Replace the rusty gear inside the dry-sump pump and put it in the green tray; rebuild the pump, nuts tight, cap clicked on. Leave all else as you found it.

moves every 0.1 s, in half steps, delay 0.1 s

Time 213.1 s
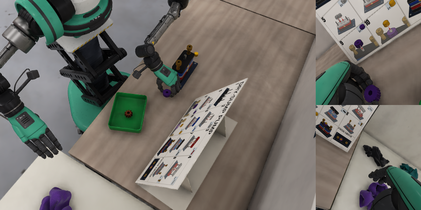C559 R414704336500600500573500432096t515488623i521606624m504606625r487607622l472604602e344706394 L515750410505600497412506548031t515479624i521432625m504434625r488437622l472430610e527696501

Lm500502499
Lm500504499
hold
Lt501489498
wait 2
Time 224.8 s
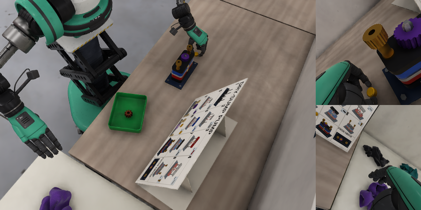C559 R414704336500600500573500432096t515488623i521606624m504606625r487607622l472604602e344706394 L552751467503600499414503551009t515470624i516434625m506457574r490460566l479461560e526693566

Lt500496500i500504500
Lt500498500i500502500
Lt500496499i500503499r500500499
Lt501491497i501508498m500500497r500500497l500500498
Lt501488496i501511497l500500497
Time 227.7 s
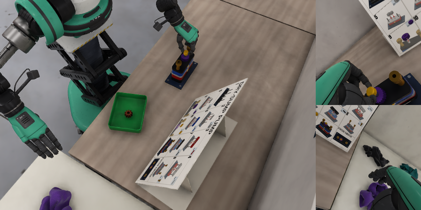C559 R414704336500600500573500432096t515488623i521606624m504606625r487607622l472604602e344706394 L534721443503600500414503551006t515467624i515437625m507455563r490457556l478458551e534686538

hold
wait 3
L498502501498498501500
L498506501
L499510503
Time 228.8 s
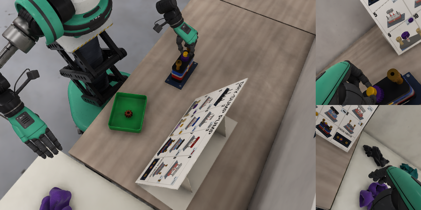C559 R414704336500600500573500432096t515488623i521606624m504606625r487607622l472604602e344706394 L534724443503600499414503551006t515467624i515437625m507455563r490457556l478458551e534688539

L498506501
L500500500
hold
L500500500
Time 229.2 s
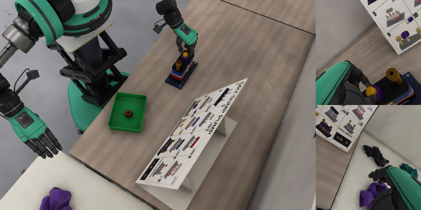C559 R414704336500600500573500432096t515488623i521606624m504606625r487607622l472604602e344706394 L534724443503600499414503551006t515467624i515437625m507455563r490457556l478458551e534688539

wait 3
Lt501490497i501509497
L500500500500502500500t500496499i500504499
Lt500501500i500499500
L500498500500500500500
L500488500t500502500i500498500
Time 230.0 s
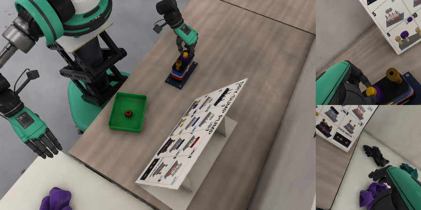C559 R414704336500600500573500432096t515488623i521606624m504606625r487607622l472604602e344706394 L534724443503600499414503551008t515468624i515435625m507455563r490457556l478458551e534688539

L500478500t500502500i500498500
L502472499t500503500i500497500
L505472497t500505500i500498500m500501502r500501502l500501501
L518482491i500499500m500501506r500502504l501502503
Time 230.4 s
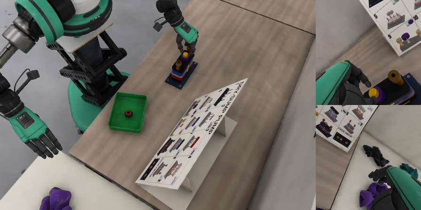C559 R414704336500600500573500432096t515488623i521606624m504606625r487607622l472604602e344706394 L534720443503600499414503551012t515471624i515433625m507455563r490457556l478458551e534686538

L530494488r500503505l501502506
L528502489m500500506r500501506l500501504
L519502493m500500505
L509500496m499500505r500500504l500500502
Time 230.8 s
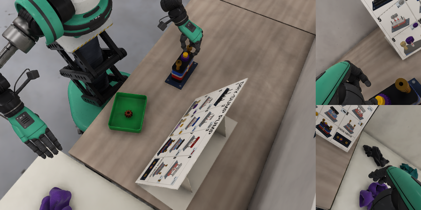C559 R414704336500600500573500432096t515488623i521606624m504606625r487607622l472604602e344706394 L539719441503600499414503551015t515474624i515432625m507456569r490460562l478460556e534687537

Lm500501503
Lm500500502r500500502
Ll500500502
Lr500500501
hold
L499504503499500498500l501501501
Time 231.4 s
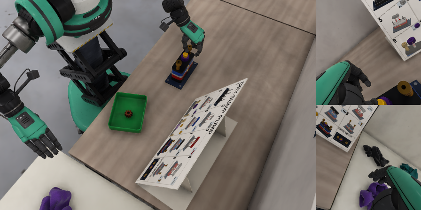C559 R414704336500600500573500432096t515488623i521606624m504606625r487607622l472604602e344706394 L540719440503600499414503551015t515474624i515432625m507457574r490460566l478460559e534687537

L499506503
L499510503
L500510500
L500512500
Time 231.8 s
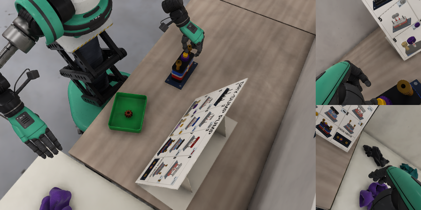C559 R414704336500600500573500432096t515488623i521606624m504606625r487607622l472604602e344706394 L540721441504600498414504551015t515474624i515432625m507457574r490460566l479461560e534687538

L500514500
L500520500t501500500
L500524500
L503526501
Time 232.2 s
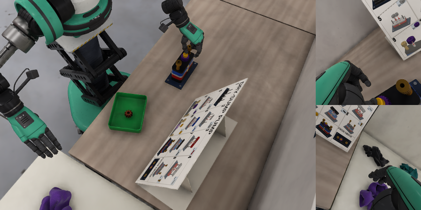C559 R413704336500600500573500432096t515488623i521606624m504606625r487607622l472604602e344706394 L540721441504600498414504551015t514474624i515432625m507457574r490460566l479461560e534688538

L503532501t502501501
L503536501
L504502498500500500500t503502502
hold
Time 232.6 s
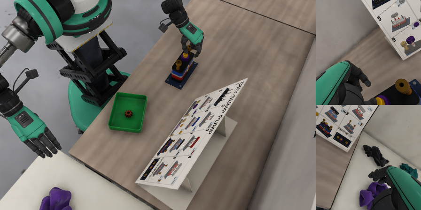C559 R413704336501600500573500432096t515488623i521606624m504606625r487607622l472604602e344706394 L539721441503600498414504551013t514472623i515432625m507457574r490460566l479461560e534688538

Lt503504502
Lt501500500
hold
R500500500
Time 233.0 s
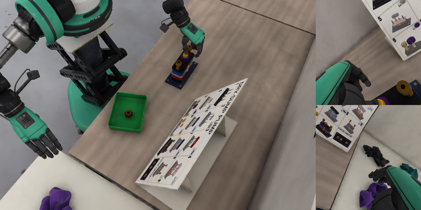C559 R414704336500600500573500432096t515488623i521606624m504606625r487607622l472604602e344706394 L540721440503600498414504551016t516475625i515432625m507457574r490460566l479461560e534688538

L500502500502500499500
L498498501
L489496505t500500499
L475494512
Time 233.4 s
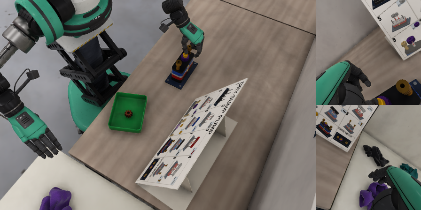C559 R414704336500600500573500432096t515488623i521606624m504606625r487607622l472604602e344706394 L540721441503600499414504551015t516475625i515432625m507457574r490460566l479461560e534688537

L469500515t499500500
L475510512
L486520507
L495526503
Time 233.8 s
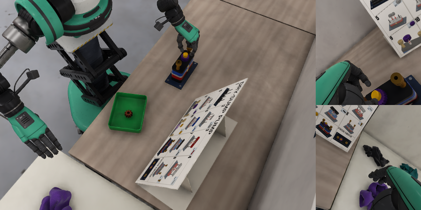C559 R414704336500600500573500432096t515488623i521606624m504606625r487607622l472604602e344706394 L534722443504600498414504551016t515475625i515432625m507457574r490460566l479461560e534689539

L498522501
hold
hold
L500500500
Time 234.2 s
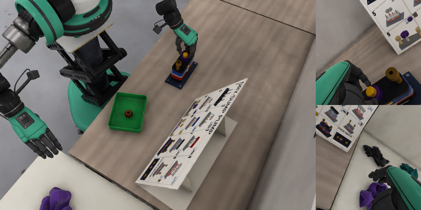C559 R414704336500600500573500432096t515488623i521606624m504606625r487607622l472604602e344706394 L534725443504600498414504551016t515475625i515432625m507457574r490460566l479461560e534690539

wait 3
Lt500494500i500503501
hold
Lt500494500i500504500
L500500500500498500500t500495500i500507500
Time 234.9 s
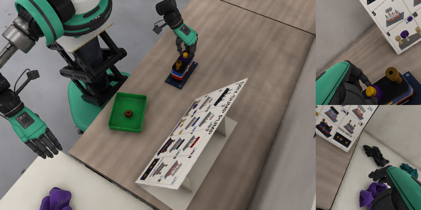C559 R414704336500600500573500432096t515488623i521606624m504606625r487607622l472604602e344706394 L534725443504600498414504551010t515470625i515434626m507457574r490460566l479461560e534690539

Lt500495500i501507500
L500500500500500500500t500498499i500503499
Lt501493497i501507497m500500499r500500499l500499499
Lt501488496i501511496m500500497r500500497l500500497
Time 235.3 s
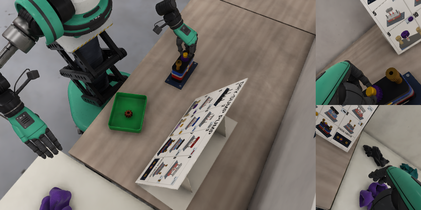C559 R414704336500600500573500432096t515488623i521606624m504606625r487607622l472604602e344706394 L534725443504600498414504551007t515469625i515437626m507457574r490460566l479461560e534690539

Lt501486496i502513496l501500497
Lm500500497r500500497l501500497
Lm500500497r500500497l501499497
L501496502m500500497
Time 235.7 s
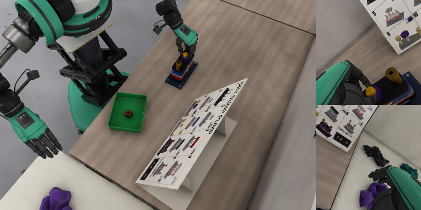C559 R414704336500600500573500432096t515488623i521606624m504606625r487607622l472604602e344706394 L534725443504600498414504551006t515468624i515437625m507456570r490460563l479461557e534690539

L501492502m500500497r500500497l500500498
L500490500m500500497r500500497l500500498
L500500500
Lm500500497r500499497l500499498
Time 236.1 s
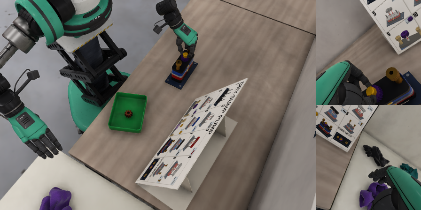C559 R414704336500600500573500432096t515488623i521606624m504606625r487607622l472604602e344706394 L534725443503600499414504551006t515468624i515437625m507456567r491460559l479460554e534690539

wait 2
Lt502487496m500499498r499499499l500499499
hold
Lt501492498i501507498m500500499
Lt500499500i500501500m500501501r501500500l500501500
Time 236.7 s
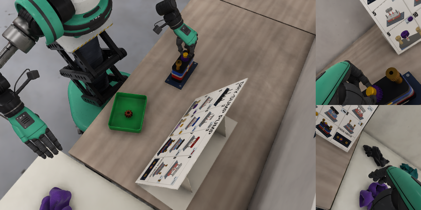C559 R414704336500600500573500432096t515488623i521606624m504606625r487607622l472604602e344706394 L534725443504600498414504551007t515468625i515437626m507456563r490458557l478459551e534690539

L500498500500502500500t500501500i500499500l500501501
Lt500501500i500499500
L501490502500500500500t500502500i500498500
L500472500t500502500i500498500
L496448502t500508500i500493500m500500502r499501502l501500502
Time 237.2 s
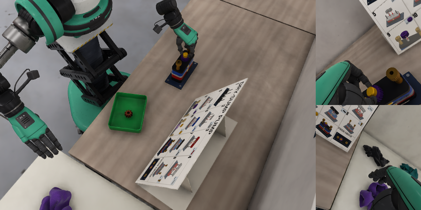C559 R414704336500600500573500432096t515488623i521606624m504606625r487607622l472604602e344706394 L534723443504600498414504551010t515470625i515435626m507456564r491459557l478460552e534689539

L489422505501500502500t500512500i500488500m500500506r499501504l500500502
L476408514502500504500t500516500i500484500l501501505
L457410525503500505500t500518500i500483500m499500506r500500506l500501504
L445428533t500515500i500487500m499500505l500500503e497466495
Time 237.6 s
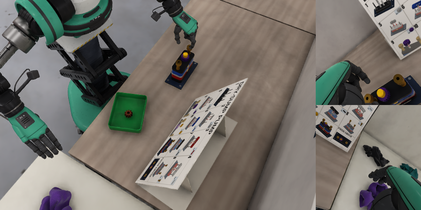C559 R414704336500600500573500432096t515488623i521606624m504606625r487607622l472604602e344706394 L529707446502600499414502551034t515486625i515418626m507457570r490460561l479460557e534684537

L448452531504500503500r500500504l500500502e497470499
L462474522l500500502
L479490512r500500502
L493498503501500502500
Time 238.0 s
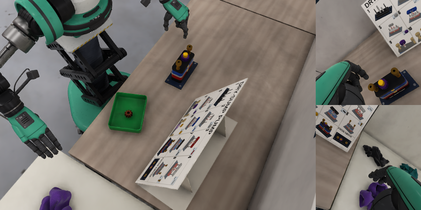C559 R414704336500600500573500432096t515488623i521606624m504606625r487607622l472604602e344706394 L521700451501600500414500551047t515496625i515411626m506457574r490460565l478461559e534680537

hold
hold
hold
hold
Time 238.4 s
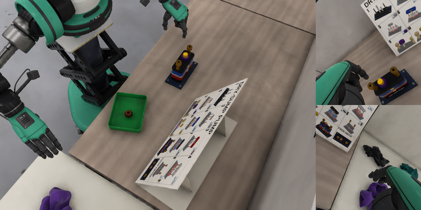C559 R414704336500600500573500432096t515488623i521606624m504606625r487607622l472604602e344706394 L521700451500600500414500551047t515496625i515411626m506457574r490460566l478461559e534680537

hold
hold
hold
hold
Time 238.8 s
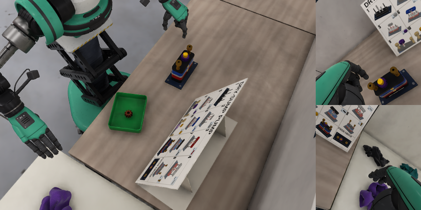C559 R414704336500600500573500432096t515488623i521606624m504606625r487607622l472604602e344706394 L521700451500600500414500551047t515496625i515411626m506457574r490460566l478461559e534680537

hold
hold
hold
hold
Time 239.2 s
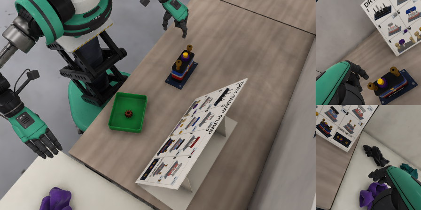C559 R414704336500600500573500432096t515488623i521606624m504606625r487607622l472604602e344706394 L521700451500600500414500551047t515496625i515411626m506457574r490460566l478461559e534680537

done
